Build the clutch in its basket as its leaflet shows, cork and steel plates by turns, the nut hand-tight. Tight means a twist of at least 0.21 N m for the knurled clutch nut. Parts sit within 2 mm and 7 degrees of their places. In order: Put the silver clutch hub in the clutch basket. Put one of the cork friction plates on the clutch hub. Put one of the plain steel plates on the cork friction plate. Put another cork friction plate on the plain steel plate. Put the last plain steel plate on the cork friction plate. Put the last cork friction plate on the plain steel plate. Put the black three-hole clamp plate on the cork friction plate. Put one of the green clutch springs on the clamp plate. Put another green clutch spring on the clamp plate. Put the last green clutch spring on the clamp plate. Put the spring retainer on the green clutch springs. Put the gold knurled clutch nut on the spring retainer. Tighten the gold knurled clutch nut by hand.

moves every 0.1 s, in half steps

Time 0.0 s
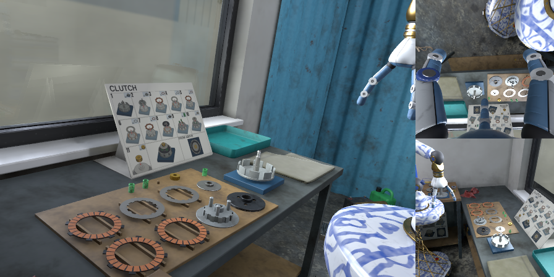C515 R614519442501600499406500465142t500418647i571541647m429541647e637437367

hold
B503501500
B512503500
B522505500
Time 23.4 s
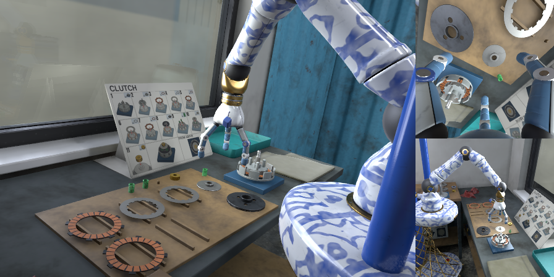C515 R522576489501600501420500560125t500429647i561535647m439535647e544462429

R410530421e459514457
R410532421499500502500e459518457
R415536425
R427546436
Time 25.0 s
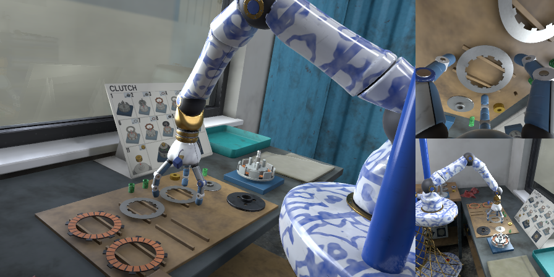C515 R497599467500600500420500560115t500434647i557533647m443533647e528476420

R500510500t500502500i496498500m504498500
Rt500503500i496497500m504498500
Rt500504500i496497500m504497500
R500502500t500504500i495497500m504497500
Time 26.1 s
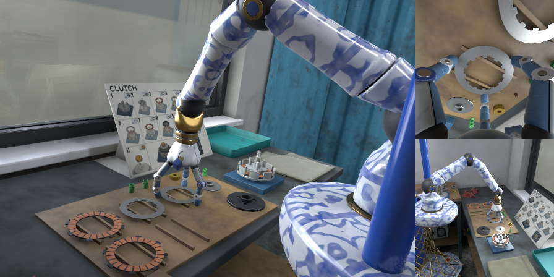C515 R497600467500600500420500560103t500438647i551529646m449529647e528477420

R504470502
R512448511t500510500
R527436523
R548442542e530464511
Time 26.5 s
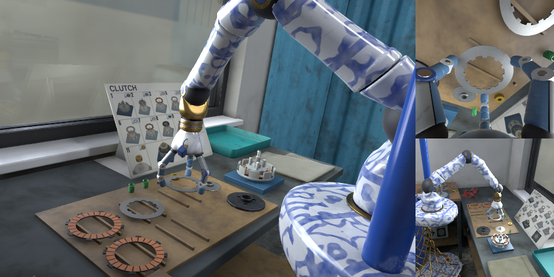C515 R500590469500600500420499560103t500439647i551529647m450528647e532470419

R568452561498498499500e532472525
R580458572
R587462576501498498500
R589462577501498498500
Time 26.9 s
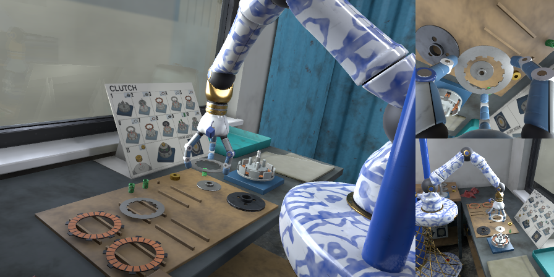C515 R517580484500600500419500559102t500439647i551529647m450528647e540464427

R588462578500498500500
R588464578500498500500
R588468578501498498500e537500541
R591476577501498498500e534510544
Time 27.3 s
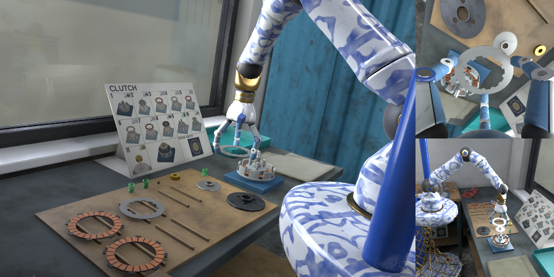C515 R536572501500600500418500557102t500439647i551529647m450528647e550462436

R587484576
R576492568
R561502553t500509500i488491500m513494500
R537518532
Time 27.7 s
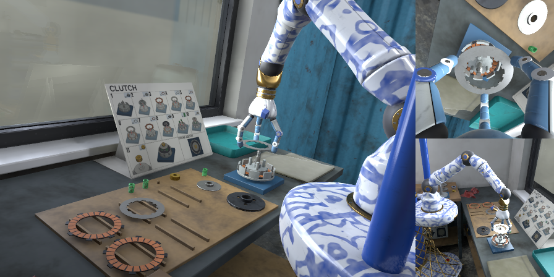C515 R552571516500600500418500557103t500439647i551529647m450529647e557466446

R517526515
R504516504
R502504501
hold
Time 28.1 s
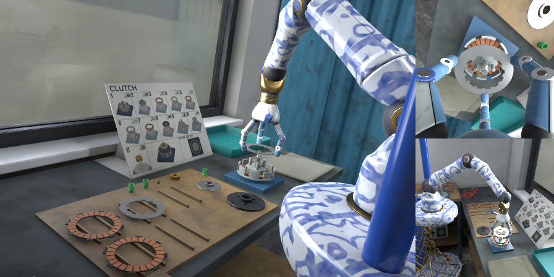C515 R555575518500600500418500557103t500438647i551528647m450529647e558468449

hold
R498508499501498498500
R498520499
R498530499
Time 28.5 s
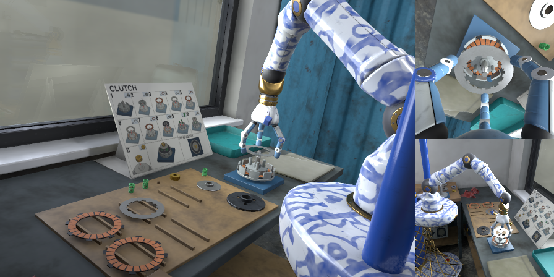C515 R554577518501600500417500556103t500438647i551528647m450529647e558469449

R500534500i486493500m511493500
R500536500
R498534499
R497526501
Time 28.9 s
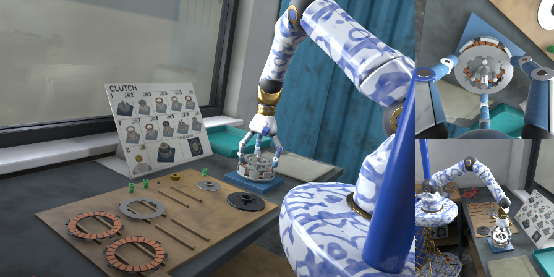C515 R554585518501600500417500556103t500438647i551529647m450528647e557473452

R500516500
R502508501
hold
hold
R501498498t500507500i490494500m509495500
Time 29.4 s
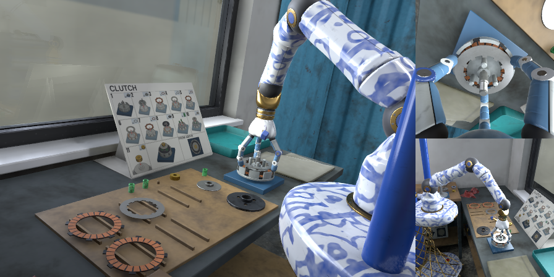C515 R554587518501600500417500556103t500438647i551529647m450528647e557475453

Rt500502500i497498500m503498500
R500496500t500499500i501500500m499500500
R500494500t500499500i501501500m499501500
Rt500498500i502501500m499501500
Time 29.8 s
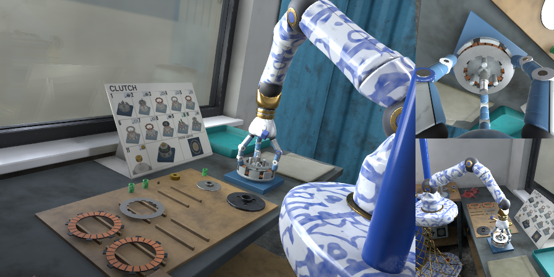C515 R554586518501600500417500556106t500437646i552530646m448529647e557474453

R500498500t500498500i502501500m498501500
Rt500495500i505503500m495503500
Rt500491500i509505500m490506500
Ri508505500m491506500
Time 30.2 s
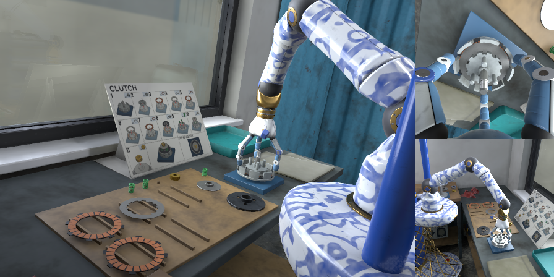C515 R554586518501600500417500556114t500433647i556532647m445531647e557474452

Rt500496500
hold
hold
R500496500
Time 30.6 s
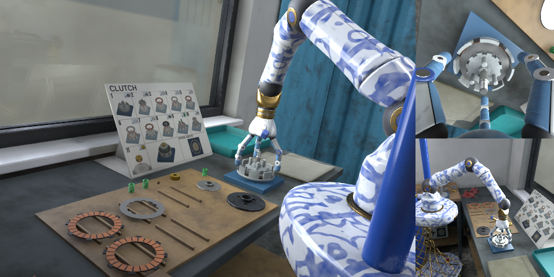C515 R554586518501600500417500556128t500427647i562536647m438536647e557474452

R500478500
R499456497e497478483
R492440485e495466470
R482434469e497454458
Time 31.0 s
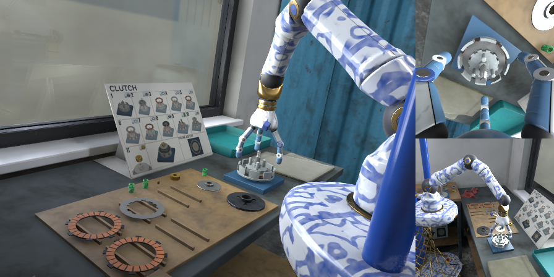C515 R553578517500600501417500556128t500427647i562536647m438536647e557469449

R469450442e490452445
R452474417497502501500
R442496399
R437506390498502499500
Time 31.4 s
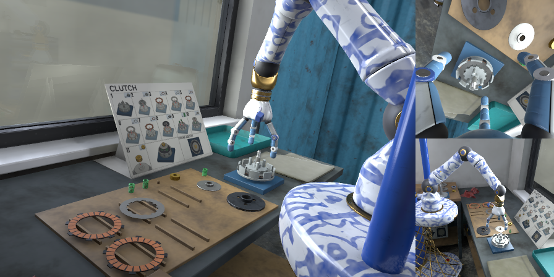C515 R544571500500600500418500557129t500427647i562536647m437536647e554459435

R434510386
R433514385498502499500
R434516386e476482432
R435514384497502501500e476486432
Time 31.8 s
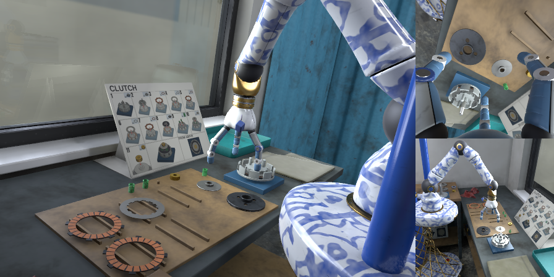C515 R530574475501600501419500558129t500427647i562536647m437536647e549453420

R435514384
R434514386497502501500
R434514386499504502500
R435514384
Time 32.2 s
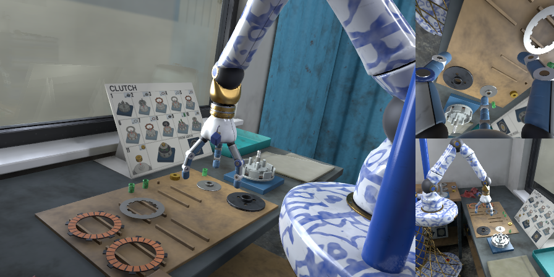C515 R515577450500600501420500560129t500427647i562536647m437536647e544452406

R435514384498502499500
R434514386
R434514386499502502500e479516431
R436514387e480520429
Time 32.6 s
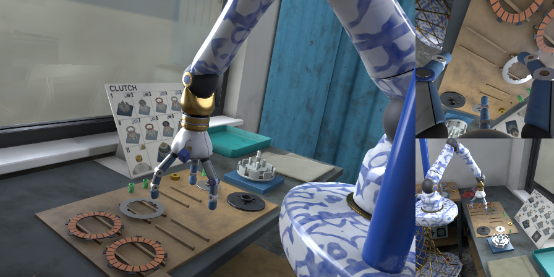C515 R501580424501600501421500561129t500427647i562536647m437536647e540454390

R434514386
R436516387497500501500
R445528400497502501500
R456538419
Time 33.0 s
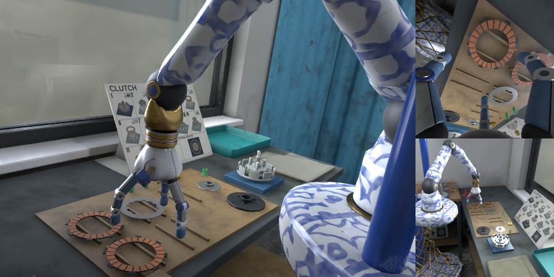C515 R488585401501600500422500562129t500427647i562536647m437536647e535460377

R472544450
R488540480
R497524496
hold
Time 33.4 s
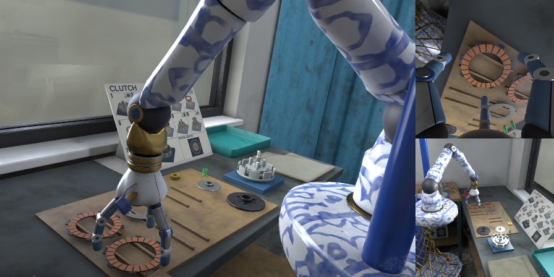C515 R484593394501600500422500562129t500427647i562536647m437536647e531466373

hold
hold
hold
hold
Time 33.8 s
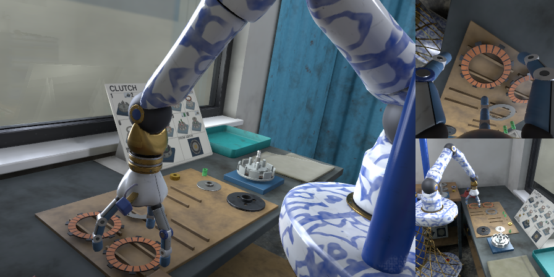C515 R484593394500600500422500562129t500427647i562536647m437536647e531466374

R499510502t500507500i496498500m504498500
R501522503
R502528501i496498500m504498500
R500526500i496498500m504498500
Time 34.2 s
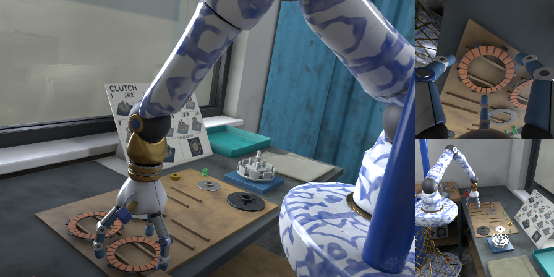C515 R484598394500600500422500562118t500434647i558534647m442534647e529469374

R500518500t500501500i496497500m504498500
R500510500t500501500i496497500m504498500
Rt500503500i496497500m504498500
Rt500503500i495498500m504497500
R500502500500500500500t500499500i499500500m505497500
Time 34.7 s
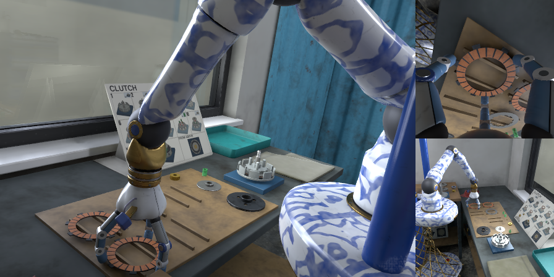C515 R484600394500600500422500562111t500436646i554531646m444532646e527470375

Rt500501501i496498501m504498501
Rt500506501i492495501m508496501
Rt500511501i487492501m512493501
Rm513493501
hold
R500498500i488492500m513493501
R500484500
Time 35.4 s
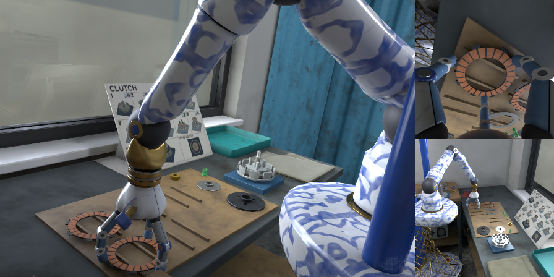C515 R484599394500600500422500562109t500436647i553530647m446531647e527470375

R503466504e517480493
R512450517e525466499
R522442536
R537454568
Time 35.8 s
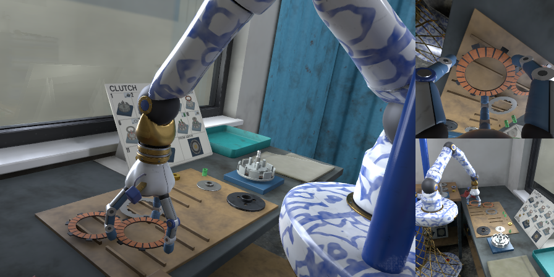C515 R487588400500600500422500562109t500436647i553530647m446531647e533463376

R552472592
R559478604
R563480610501498498500
R565482611
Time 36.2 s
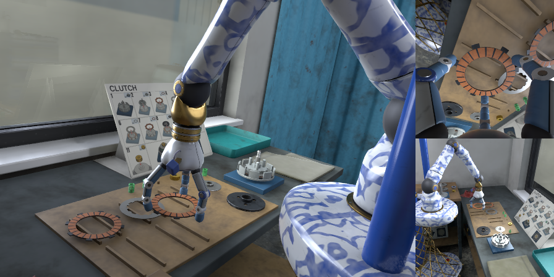C515 R499584420500600500421500562109t500436647i553530647m446531647e538456390

R565482611e518484561
R566480614e519488559
R566480614e523490561
R565482611e523494561
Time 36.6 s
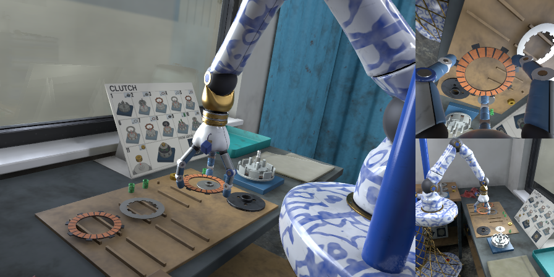C515 R515579447500600500421500561109t500436647i553530647m446531647e543453404

R565482611501498498500e521498560
R566480612e521502560
R566480612m511492500e521504560
R565480611e519508559
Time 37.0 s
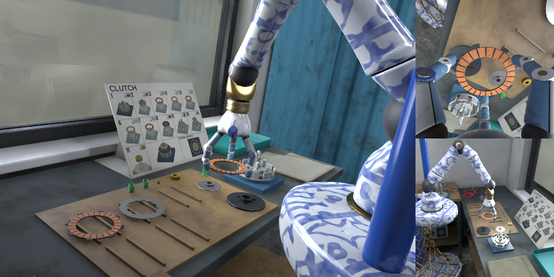C515 R529575472500600499420501561109t500436647i553530647m446531647e548453418

R565482611503498499500e519514559
R565482611
R565482611
R565484611
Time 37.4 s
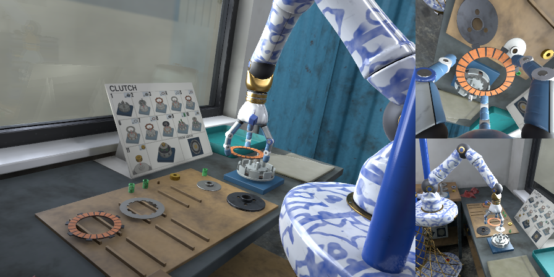C515 R541572493500600500420500560109t500436647i553530647m446530647e553457432

R565488607
R556494593
R544504576
R527518548
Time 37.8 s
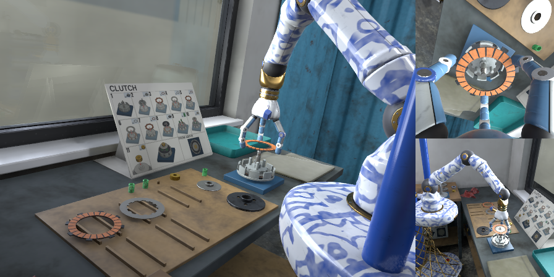C515 R554571514500600499420501560109t500436647i553530647m446530646e558464446

R513526522
R503518508i489492500m512494501
hold
hold
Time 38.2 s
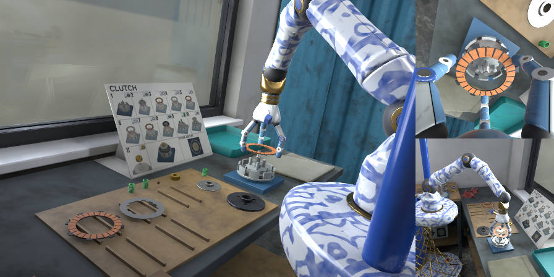C515 R555575517500600500420500560109t500436647i553529647m446531647e559468449

hold
R499508497e491506500
R499520497500498500500
R498530499
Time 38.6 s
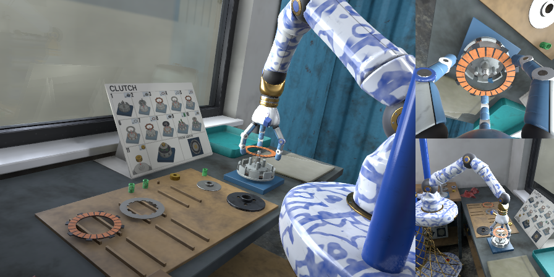C515 R555578517500600500419500559109t500436647i553529647m446531647e558469449

R500536500
R500536500m511492500
R501534498
R501524498
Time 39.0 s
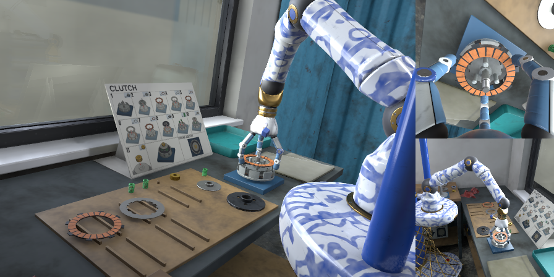C515 R555585517500600500419500559109t500436647i553529647m446530647e557473452

R500516500
hold
R500502500
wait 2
R500498500t500505501i494496501m506496501
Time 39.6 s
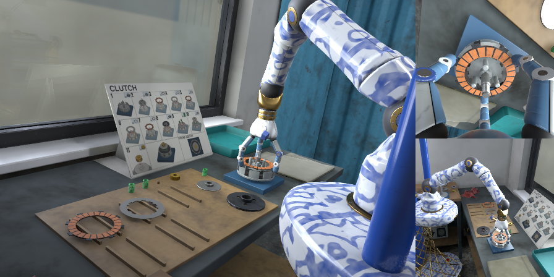C515 R555587517500600500419500559109t500436647i553529647m446530647e557474452

R500496500t500501500i500500501m500500501
R500494500t500499500i501500500m499501500
Rt500498500i501501500m499501500
Rt500498500i502501500m498501500
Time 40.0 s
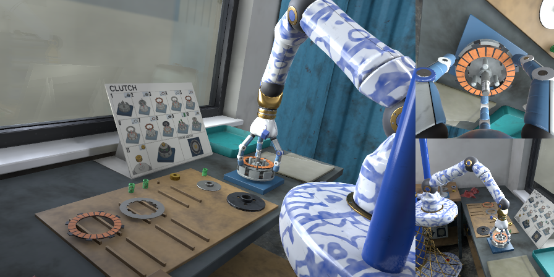C515 R555586517500600500419500559112t500434647i555530647m445532647e557473452

R500498500t500497500i502501500m498501500
Rt500495500i506504500m494503500
Rm495503500
Rt500498500i504503500
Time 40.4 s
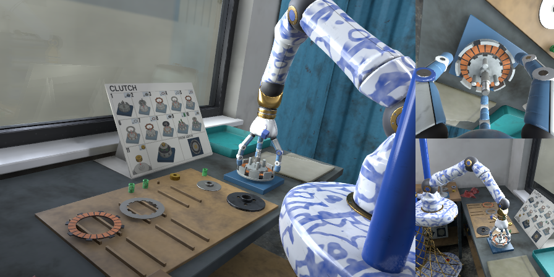C515 R555586517500600500419500559124t500429647i560534647m440534647e557473452

hold
R500494500
R500476500
R497456496
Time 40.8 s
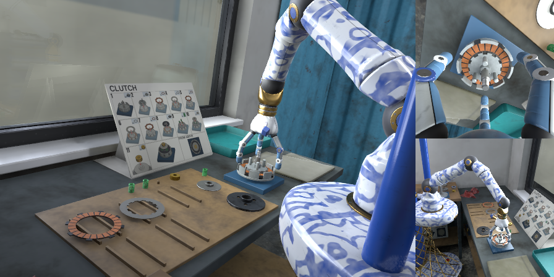C515 R555583517500600500420500559126t500429647i561535647m439535647e557472451

R488438487
R473436473
R452454453
R432478434e467474445
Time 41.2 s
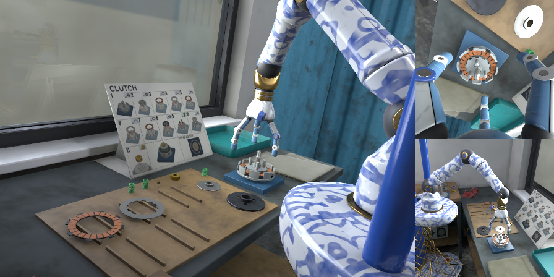C515 R547571509500600501419500559126t500429647i561535647m439535647e556463443

R416496422e460482442
R409508414e459486443
R410514412
R410518412
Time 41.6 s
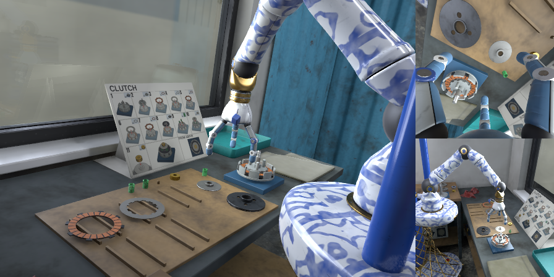C515 R530573493500600501419500559126t500429647i561535647m439535647e547460430

R410520412
R408520411
R408518411e462510447
R410518412e460514446
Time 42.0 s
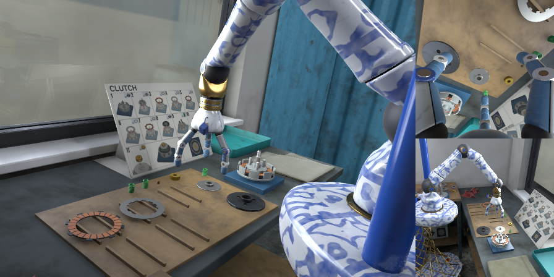C515 R508578471501600501419500559126t500429647i561535647m439535647e539461418

R410520412e463518450
R408520411499500502500e464522451
R408520411e464526451
R413524415e465530453
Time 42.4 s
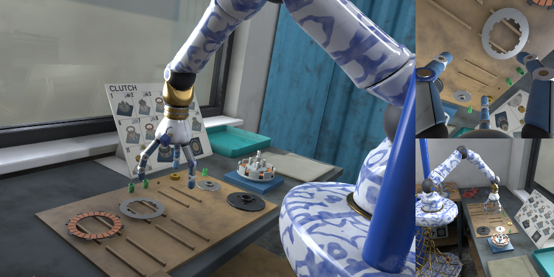C515 R487582451501600501420500559126t500429647i561535647m439535647e531466407

R427534427e465538462
R443544444e470540476
R467546468e477534493
R488536487e486524502
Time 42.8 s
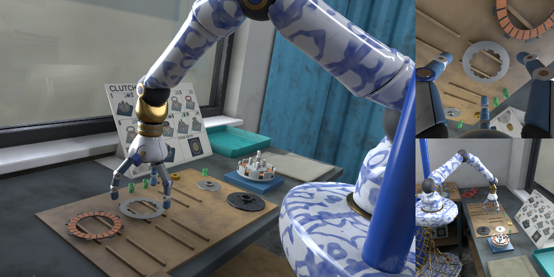C515 R477592441501600501420501560126t500429647i561535647m439535647e524474401

R498518499e494512504
Re498502504
hold
hold
